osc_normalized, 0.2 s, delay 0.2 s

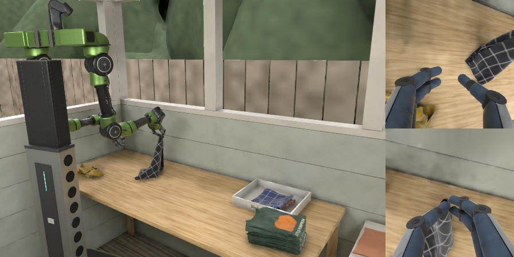R 563 -308 1063, 62 -4 -78, 7 -99 11, 0, tips 0 -9 147, 12 8 148, -12 7 149. L 489 -17 987, 17 -34 -93, -26 -92 29, 30, tips 0 24 145, 12 -23 147, -12 -23 146. Base. Camera -1321 -1398 1659, 88 40 -25, 40 -91 -2

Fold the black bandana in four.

[-0.005, -0.028, -0.060, 0.004, 0.014, 0.003, 1.00, 0.000, 0.000, 0.000, 0.000, 0.000, 0.000, 0.000, 0.000, 0.000, 0.000, 0.000, 0.000, 0.000, 0.000, 0.000, 0.53, 0.000, 0.000, 0.000, 0.000, 0.000, 0.000, 0.000, 0.000, 0.000, 0.000, 0.000, 0.000]
